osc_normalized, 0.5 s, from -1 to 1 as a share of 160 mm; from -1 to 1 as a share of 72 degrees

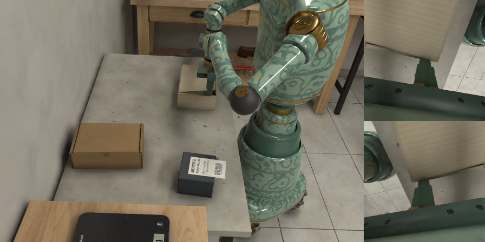R 327 -101 99, 1 5 -100, 99 -11 0, 0. L 355 130 98, 0 -4 -100, -99 11 -1, 0. Base. Camera 555 1323 911, -6 -78 -63, -100 5 5

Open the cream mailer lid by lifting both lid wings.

[0.077, -0.007, 0.256, 0.000, 0.000, 0.000, 1.00, 0.075, -0.009, 0.255, 0.000, 0.000, 0.000, 1.00, 0.000, 0.000, 0.000]
